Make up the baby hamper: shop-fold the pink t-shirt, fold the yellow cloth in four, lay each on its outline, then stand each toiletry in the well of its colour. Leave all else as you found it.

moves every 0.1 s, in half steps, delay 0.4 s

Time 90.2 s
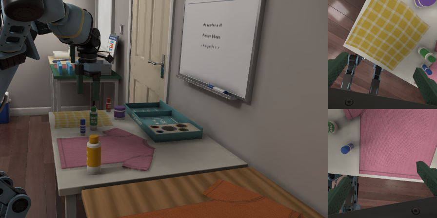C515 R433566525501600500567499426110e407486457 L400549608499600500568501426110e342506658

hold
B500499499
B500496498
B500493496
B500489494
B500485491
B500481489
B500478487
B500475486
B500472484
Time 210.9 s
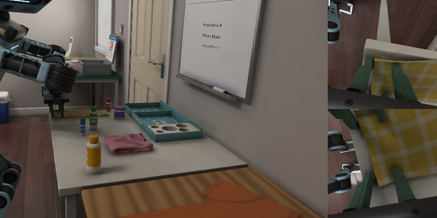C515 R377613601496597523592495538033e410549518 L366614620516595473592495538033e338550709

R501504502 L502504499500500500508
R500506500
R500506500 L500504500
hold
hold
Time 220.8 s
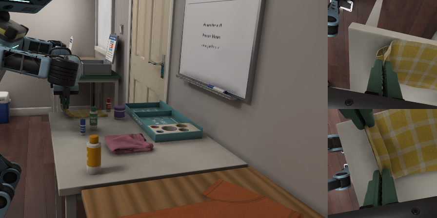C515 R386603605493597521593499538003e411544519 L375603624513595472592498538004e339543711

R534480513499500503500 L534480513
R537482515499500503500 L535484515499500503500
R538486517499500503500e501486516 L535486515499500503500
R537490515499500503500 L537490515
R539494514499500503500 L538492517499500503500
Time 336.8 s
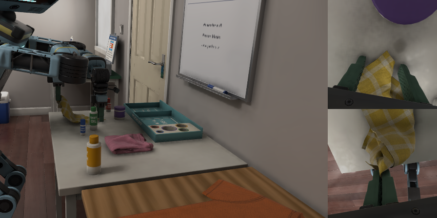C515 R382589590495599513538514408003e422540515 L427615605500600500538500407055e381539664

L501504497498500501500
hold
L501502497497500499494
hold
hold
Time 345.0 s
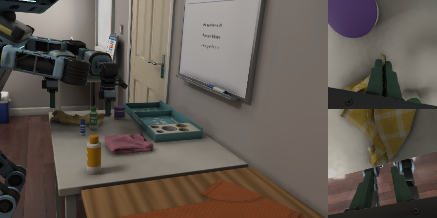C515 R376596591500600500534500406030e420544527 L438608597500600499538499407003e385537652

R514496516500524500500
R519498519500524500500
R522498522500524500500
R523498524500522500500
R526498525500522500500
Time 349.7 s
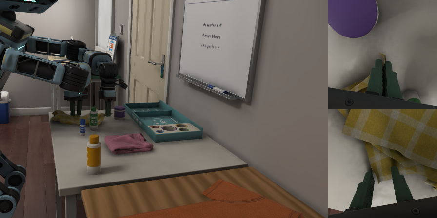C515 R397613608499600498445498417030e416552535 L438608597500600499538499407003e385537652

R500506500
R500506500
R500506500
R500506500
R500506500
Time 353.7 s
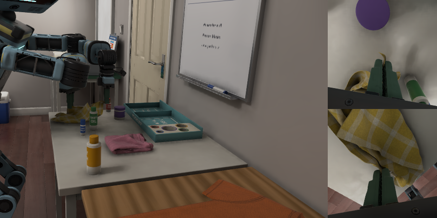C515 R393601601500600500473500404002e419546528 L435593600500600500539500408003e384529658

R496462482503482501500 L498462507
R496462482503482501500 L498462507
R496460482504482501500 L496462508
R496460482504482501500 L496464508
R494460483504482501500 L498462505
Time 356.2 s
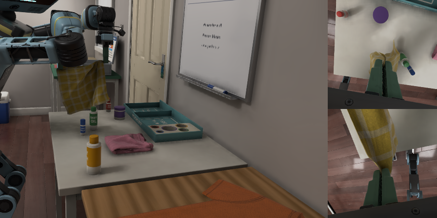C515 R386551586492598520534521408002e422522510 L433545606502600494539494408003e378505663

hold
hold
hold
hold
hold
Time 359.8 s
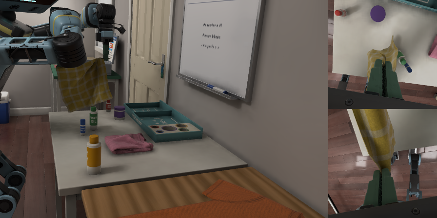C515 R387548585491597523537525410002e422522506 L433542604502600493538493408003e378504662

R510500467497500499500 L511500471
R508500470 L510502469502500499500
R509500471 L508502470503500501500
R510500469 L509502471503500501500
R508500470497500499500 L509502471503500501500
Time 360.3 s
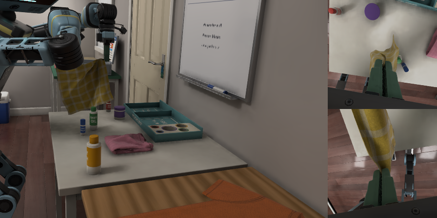C515 R389548577491597522537524410002e421523499 L435543597502600495538495408003e381504654

R508500474 L508502474
R505500479 L505502479502500499500
R504500482 L502502482503500501500
R503500484497500499500 L502502487503500501500
R500500489 L501504491503500501500
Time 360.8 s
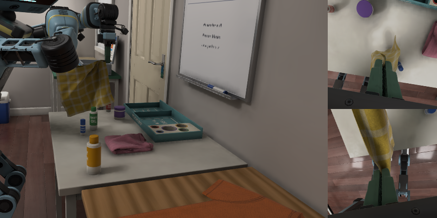C515 R392548569492598521537522410002e419524491 L438543589500600498538498408003e382504644

R499504496497500499500 L499506498502496499500
R497508499 L497510499500490500500
R494512502497500499500 L496514501500488500500
R494518502 L494518502500488500500
R494522502497500499500 L494522502500488500500
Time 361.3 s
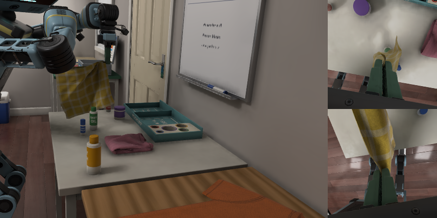C515 R392548565493598520537521409002e418524487 L438544585500600500538500408003e383504638

R494524502 L495524504500488500500
R495524504498498501500 L495526504500488500500
R496524506497498499500 L496526506500488500500
R494522508497500499500 L496524508500490500500
R495522510497500499500 L495522510500492500500
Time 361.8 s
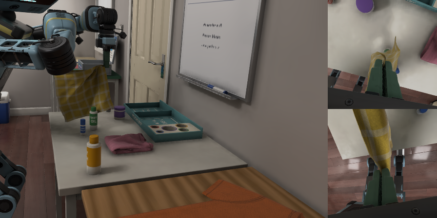C515 R391552565494598518537519409002e418526488 L437548586500600500547500412003e383505640

R494524513497500499500 L494522513500492500500
R493524515497500499500 L493524517500492500500
R492522520497500499500 L492526520498492501500
R491524522496500499500 L491526522498490501500
R490524525 L490524525501490502500
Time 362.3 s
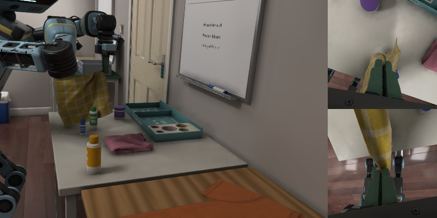C515 R390558567494599515538516409002e419529490 L436554587500600500555500417003e384508644

R488524527497500499500 L490526527501492502500
R488524527497500499500 L489526529500492500500
R487526530497500499500 L488526532500490500500e492504537
R486526532497500499500e504504543 L486526532500490500500
R486526532497500499500 L486526532500492500500
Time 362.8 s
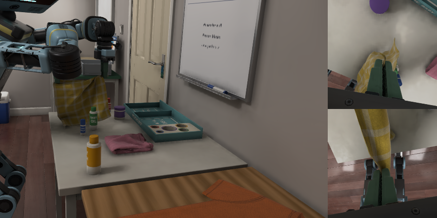C515 R387565573495599512538513408002e421531498 L433562594500600500562500422003e383512652

R486524532497500499500 L487526534500492500500
R486528532497500499500 L487528534500492500500
R486526532497500499500 L487528534500492500500
R486526532497500499500 L486528532500492500500
R486526532497500499500 L486528532500490500500
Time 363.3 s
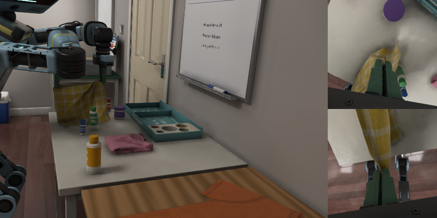C515 R384572582496599510538510408002e422533509 L430569602500600500568500427003e381514661

R485526531497500499500 L488528532500490500500
R487526530497500499500 L490528531500492500500
R488526527496500499500 L489528529500492500500
R488524527 L488526527500490500500
R488526525497500499500 L488528527500490500500
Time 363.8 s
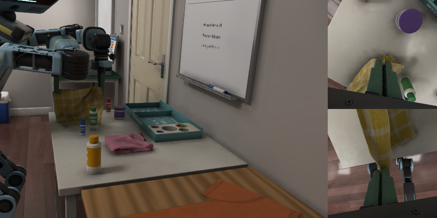C515 R380579591498600507538507408002e422537521 L426577611500600500574500433003e378517671

R488526525497500497500 L488528527500490500500
R488528525495500498500 L488530527500490500500
R488526527 L490530527500492500500
R490526527497500499500 L490530527500490500500
R490526525497500499500 L488528527500490500500
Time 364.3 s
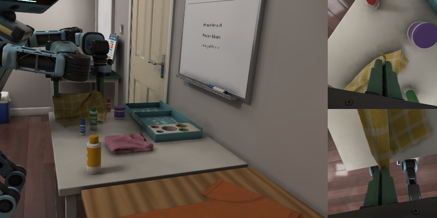C515 R377586597499600504538504408002e420540531 L423583618500600500579500438003e374521678

R488528525497500499500 L488528527500490500500
R488528525496500499500 L490530527500490500500
R490526525496500499500 L490530527500490500500
R489524523497500499500 L492528526500490500500
R489524523497500499500 L491526522500490500500e488504515
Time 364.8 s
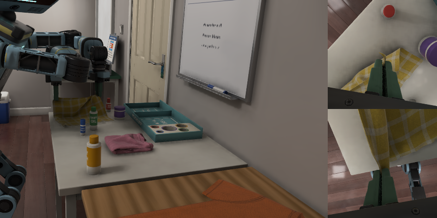C515 R374594605501600500538500408002e417543540 L420592626500600499584500446003e371525684

R490524520497500499500 L491526522502490499500
R490522520497500499500 L493524522502492499500
R492520520497500499500e486500526 L492526520500494500500
R491522518496500499500 L492526520500496500500
R491522518 L494526519500496500500
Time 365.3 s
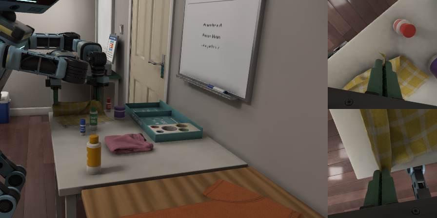C515 R372600611502600497538497408002e413547548 L417599632500600499588500453003e367528689

R491522518497500499500 L494526519
R491522518 L494524519500496500500
R491520518497500499500 L494524519
R493518515 L495522517500496500500
R493516511497500499500 L496518514
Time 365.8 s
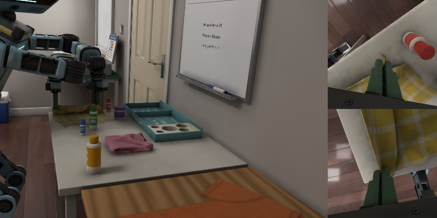C515 R370606616503600494538493408002e410548554 L415606637500600500591500458003e364531692

R494512508 L497512510
R498506505497500499500 L498508505499496498500
hold
R498500501
hold
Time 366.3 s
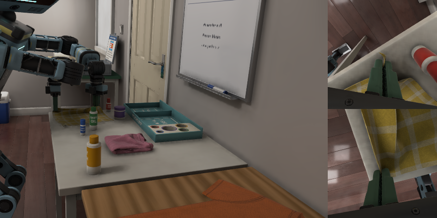C515 R368612621504600491538490408002e406551559 L413612642499600500592501460003e362534695

hold
R498500501501500502507 L500500500502500499510
R498500501501500504514 L500500500502500499513
R499500503503500503500 L500498500
R499500504503500501508 L500498500500500500508
R499498504503500501500 L499498498
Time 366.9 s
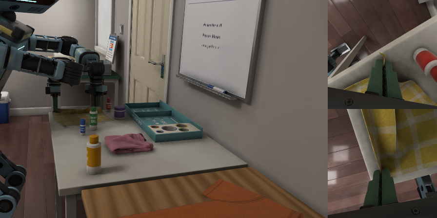C515 R368612621505599491538490408005e405551561 L413613643500600500592500462004e361535695

R499498504503500501508 L497498499500500500508
R499498503503500501500 L499496498
R499496503503500503500 L499494498
R500488500505500502500 L497488497500504500500
R501480497 L497480497500506500500
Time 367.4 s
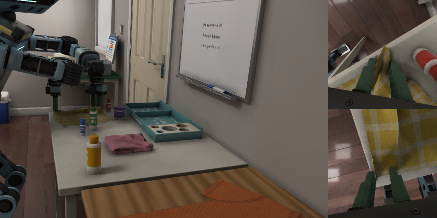C515 R367612622503600493538492408024e405552560 L413613643500600500592500462024e361535695

R503466497503500501500 L496466495500506500500
R502454495503500501500 L495456493500506500500
R504448492503500501500 L497450492500506500500
R503450490503500501500 L499450492501506502500
R505458490503500501500e513476489 L500454489501506502500
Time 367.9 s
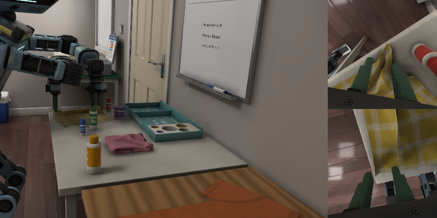C515 R367609622501600496538496408032e406551559 L413609642501600500591500459032e361533696

R506468487503500501500e512480487 L500462489500506500500
R507480485e513488483 L504470486500508500500
R510490480 L509476482500512500500
R514494472 L515480476500514500500
R519494464 L519480470500514500500e523486475
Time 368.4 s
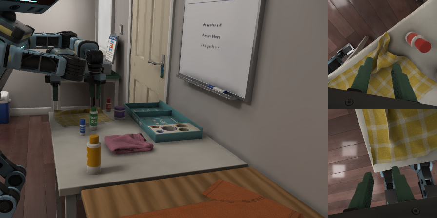C515 R368596620500600499538499408032e409545556 L412597639500600500589500454032e361527696

R523494456 L524482464500514500500e527486469
R523494452 L524484460500514500500e530490464
R525496449 L526488459500514500500
R525498449500500500500 L528490459500514500500
R523500452 L527494461500514500500
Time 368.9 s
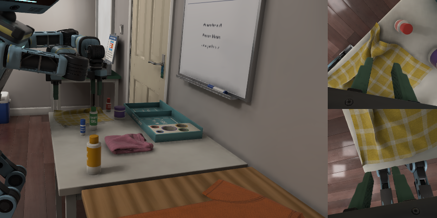C515 R372593613500600500538500408032e413544549 L416590633500600500583500444032e364524692

R524500454 L525494464500514500500
R524502454 L524500464500514500500
R523504452500500500500 L525506464500512500500
R525508449 L529512462503512501500
R526510447 L531516462503512501500
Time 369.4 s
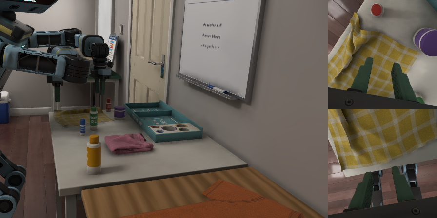C515 R378592599500600500538500408032e418543535 L423587623500600500575500434032e372523682

R526512447 L531518462501512502500
R525514449501500502500 L530520464500512500500
R522514454503500501500e499498437 L525520468502512499500
R518512460 L522518473502512499500
R514508472 L516512480503512501500
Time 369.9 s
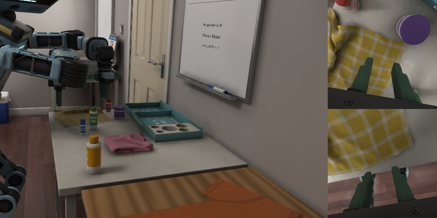C515 R385594585500600500538500408032e421544519 L430590613499600502567502425032e379525670

R509506482 L511508488501512502500
R505504490
L502502499
hold
hold
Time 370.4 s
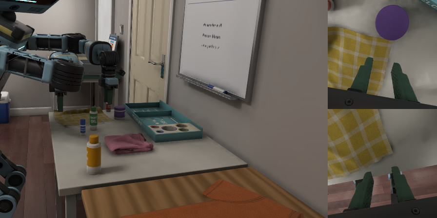C515 R389597576499600502538502408032e420544504 L436594606498600503559503419032e383528659

R503502501500498500500 L500504500
R503506501500496500500 L501510502
R504514501500494500500 L501518502
R509520501500494500500 L503524501
R511524500500496500500 L503530501
R511528502502496499500 L503534501
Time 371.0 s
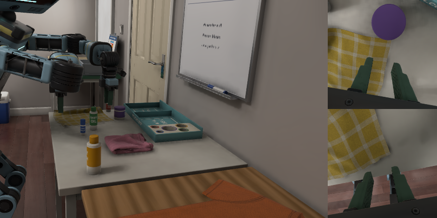C515 R390598574499600501539502408032e420544502 L436595605498600503556504417032e384529658

R513530502502494499500 L502538499499500498500
R513530502500494500500 L504538499
R513530502500496500500 L503538501
R511530502500496500500 L503536501
R511526500500494500500 L503532501
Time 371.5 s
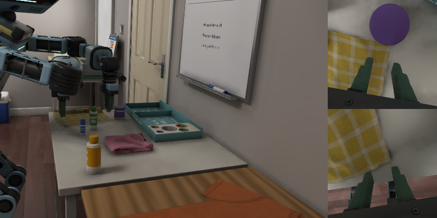C515 R392603575499600502543502410032e419547502 L437602605498600503556504417032e384533657

R509520501500494500500 L502526499
R506514500500496500500 L502518499
R503510501502496499500 L502512499
R502506499 L501506502
R500502500499498498500
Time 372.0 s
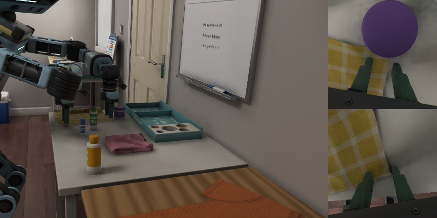C515 R396611575499600501548502412032e418551501 L437612605498600503556503417032e384538656

L500500500
hold
hold
hold
R500502500 L500504500
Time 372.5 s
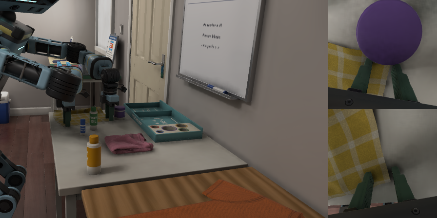C515 R397613575499600502550502414032e418552500 L438614605499600503556503417032e384540655

R500504500 L500506500
R500508500 L500508500
R500508500 L500506500
R500506500 L501508502
R500508500
hold
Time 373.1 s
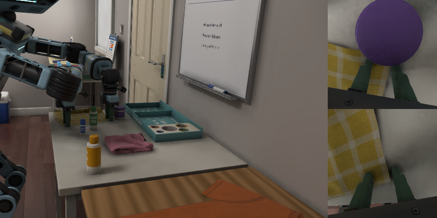C515 R397614575500600501551501414032e418552501 L438615605499600503556503417032e384540655

hold
hold
R500506500500500500496 L499506503500500500496
R499506503
R499506503498500501496 L498506505500500500496
R499506503
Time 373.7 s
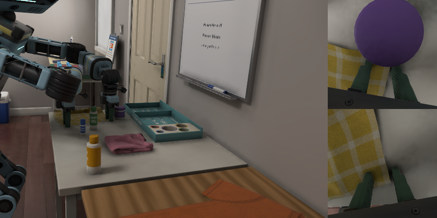C515 R396614575500600502551502414032e418553500 L438616605499600503556503417032e384541655

R499506503500500500496 L498506505500500500495
R498506505 L496508506
R497506503498500501496 L498508505500500500497
R498506505 L496506508
R499506503500500500497 L496506508500500500496
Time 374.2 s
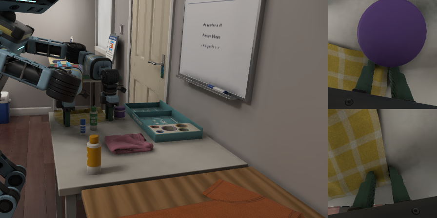C515 R396614576499600502551502414021e418553501 L437615606499600503556504417020e384540655

R497506503
R497506503500502500496 L498508505500500500497
R498506505 L498508505
R498506505498500501495 L496508506500500500495
R498506505498500501495 L496506508
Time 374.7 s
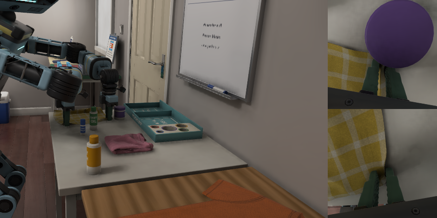C515 R395614577499600502551502414014e418553502 L437615607499600503556503417012e383540657

R499506503500500500495
R501506502500500500495 L499508504
R500504500
R500506500
hold
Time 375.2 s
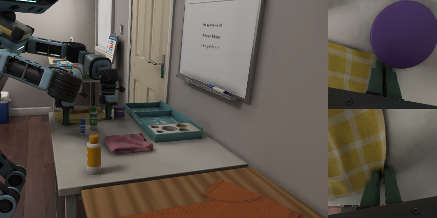C515 R395614578499600501551502414009e418553504 L436615608499600503556503417002e383540658

hold
R500502500501502502500 L498504501501502502500
R499496498 L497498499501504504500
R499490498503504501500 L500490494501504504500
R499482496503504501500 L501482491501504502500
R496478495503504501500 L500478487501504502500
R496478495503504501500 L500478487501504502500
R498480494503504501500 L502480487503506501500
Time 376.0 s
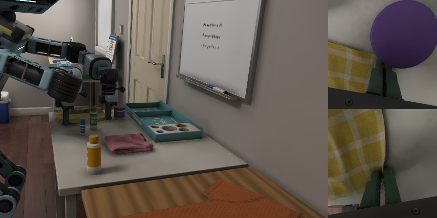C515 R395614578498600502550502413008e418553503 L436615608498600503555504417002e383540658

R498480494503504501500 L503480484503506501500
R495478493503502503500 L504478482503506501500
R495476491503504503500 L504476480503506503500
R496476489503504501500 L503476478503506503500
R496476489503504501500 L505476477504506501500
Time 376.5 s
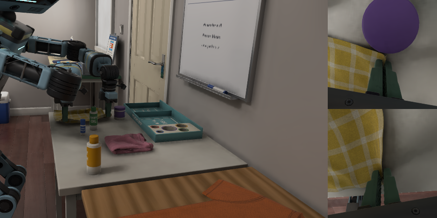C515 R394609577498600504547505412007e418551501 L436611605497600504552506415002e384537655

R494476489503504501500 L505476477504506501500
R494476489503504501500 L504476475503506501500
R494478489503504501500 L503478478503506501500
R495480491503504501500 L504480480503506501500
R497482492503504501500 L503482484503506501500
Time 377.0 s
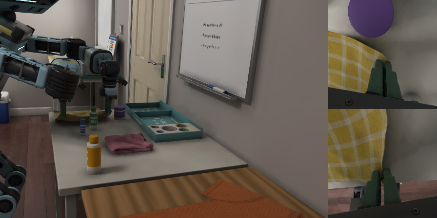C515 R393603575496600507544508411007e418549497 L437604600495600508547509412002e386534649

R497486492503504501500 L504486486503506501500
R496490495503504501500e500488487 L503490490503506503500
R497494499503504501500 L502494493503506503500
R500496500
R500500500501500502500
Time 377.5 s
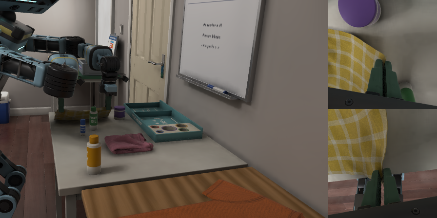C515 R391597572496599510540511409007e418547493 L438598594495599511542512410002e387531642

hold
L500500500
hold
hold
R497498503497500499500 L499498504497502497500
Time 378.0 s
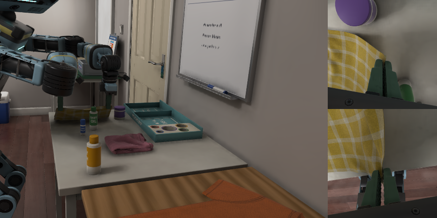C515 R391595571495599512537513408007e417545491 L438596592494599513538514409002e387530638

R496496508492500496500 L496496508494502496500
R493494517490500495500 L493492517492500494500
R490492527490500497500 L489490523490500497500
R490490531492500496500 L487488530490500497500
R488490532492500496500 L487490530490502497500
R486494532490500497500 L488492532492502494500
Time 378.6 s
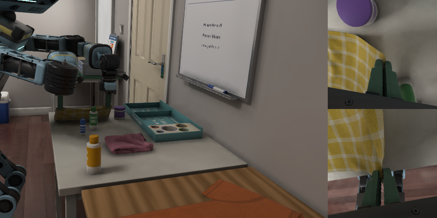C515 R390594572496599509538510408007e418545494 L438596593496599510538511408002e387530642

R488496532490498497500 L487494530492500494500
R488498532490500495500 L487498530490500497500
R485502531490500495500 L488502532489500498500
R486504532490500495500 L485506535488500496500
R487506534490500497500 L485506535490500495500
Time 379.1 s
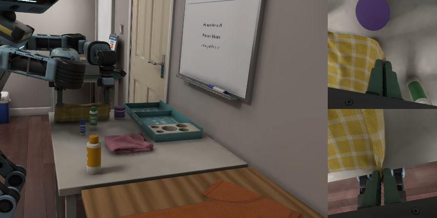C515 R387592580499600502538502407007e421543509 L435593600500600503537503407002e384529656

R486506532490500495500 L486506532490500495500
R487506530490500495500 L489506529490500495500
R491504522490500495500e491484548 L491506522488500496500
R494504513490500497500e494476536 L494504515490500497500
R498502505495500498500 L498500505495500498500
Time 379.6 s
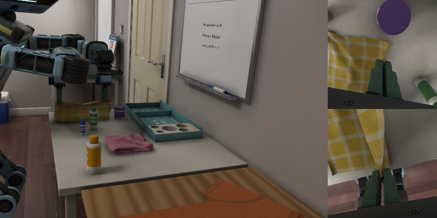C515 R384593589503600492538491408007e421542526 L431594610504600492538491408002e379530671

hold
hold
hold
hold
hold
